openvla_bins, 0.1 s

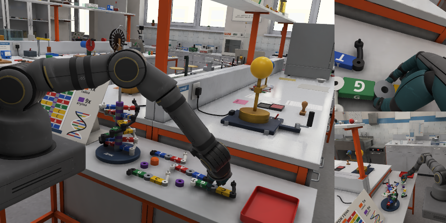R 148 239 916, -30 76 58, 82 -10 56, 15, tips 13 20 104, 13 57 105, 5 38 53. Base. Camera 487, 7 -96 -27

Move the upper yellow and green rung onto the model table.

128 128 128 128 128 128 42 128 125 129 128 131 129 128 128 128 128 128 128
